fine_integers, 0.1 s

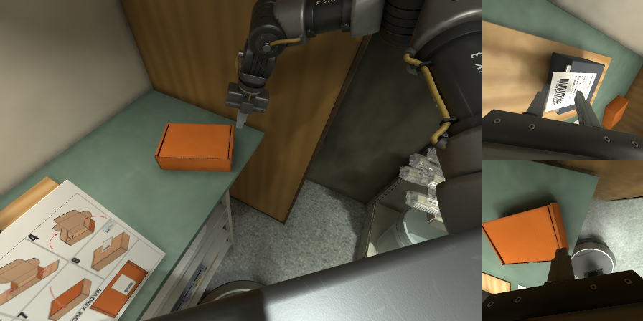R 591 -126 944, 6 20 -98, -26 -94 -21, 0. L 381 676 876, 42 -39 -82, 60 -56 57, 46. Base. Camera 122 -17 1389, 59 -14 -80, -23 -97 0
59073,-12564,94365,-29058,3989,-483,0,38095,67576,87578,23510,10313,3241,4579,0,0,0

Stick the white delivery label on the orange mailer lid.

59087,-12569,94353,-29055,3989,-479,0,38277,67452,88449,23500,10316,3261,4565,3,-2,0
